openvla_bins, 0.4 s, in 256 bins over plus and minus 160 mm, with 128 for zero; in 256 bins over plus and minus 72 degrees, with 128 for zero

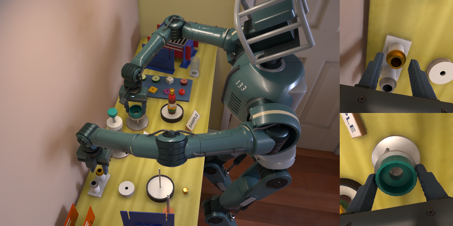R -145 -12 1352, 0 68 74, -99 -10 10, 61. L -260 209 1170, 0 67 74, 98 15 -14, 40. Base. Camera 1075, 0 -67 -74

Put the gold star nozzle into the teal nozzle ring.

128 128 128 128 128 128 157 128 128 128 127 128 128 45 128 128 128
